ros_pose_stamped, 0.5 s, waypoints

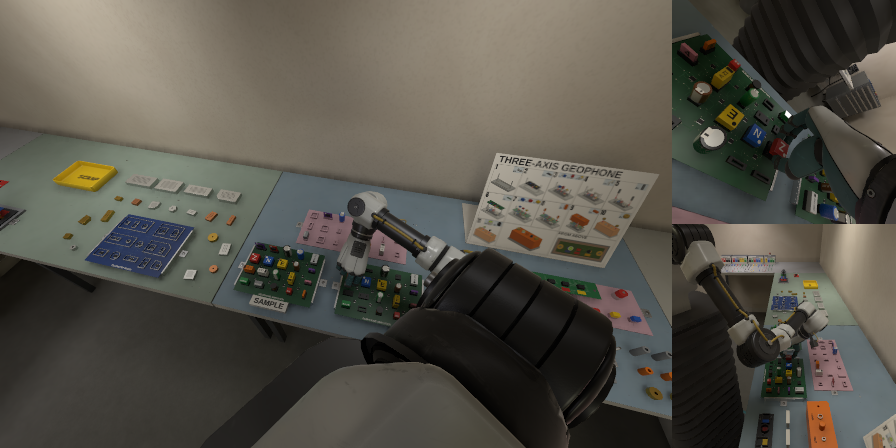R 282 -320 46, 13 13 -98, -58 81 3, 22, tips 15 29 124, 23 65 125, 7 65 125, -10 43 56, -22 42 51. Base. Head -41 52. Camera 47 -55 737, 47 -41 -78, -66 -75 0
pose: {position: {x: 0.2824, y: -0.3204, z: 0.0461}, orientation: {x: -0.303, y: 0.948, z: 0.042, w: 0.083}}
gripper: {position: 0.0216}
thumb: {thumb_x: 0.0152, thumb_y: 0.0285, thumb_z: 0.1240}
index: {index_x: 0.0235, index_y: 0.0650, index_z: 0.1253}
middle: {middle_x: 0.0066, middle_y: 0.0652, middle_z: 0.1252}
ring: {ring_x: -0.0099, ring_y: 0.0427, ring_z: 0.0560}
little: {little_x: -0.0218, little_y: 0.0420, little_z: 0.0512}
base: {forward: 0.0000, left: 0.0000, turn_left: 0.000}
head: {pan: -0.720, tilt: 0.900}

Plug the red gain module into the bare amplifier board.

pose: {position: {x: 0.2828, y: -0.3217, z: 0.0449}, orientation: {x: -0.304, y: 0.949, z: 0.040, w: 0.079}}
gripper: {position: 0.0066}
thumb: {thumb_x: 0.0161, thumb_y: 0.0401, thumb_z: 0.1212}
index: {index_x: 0.0227, index_y: 0.0593, index_z: 0.1237}
middle: {middle_x: 0.0063, middle_y: 0.0603, middle_z: 0.1234}
ring: {ring_x: -0.0100, ring_y: 0.0430, ring_z: 0.0559}
little: {little_x: -0.0214, little_y: 0.0419, little_z: 0.0512}
base: {forward: -0.0001, left: -0.0001, turn_left: 0.000}
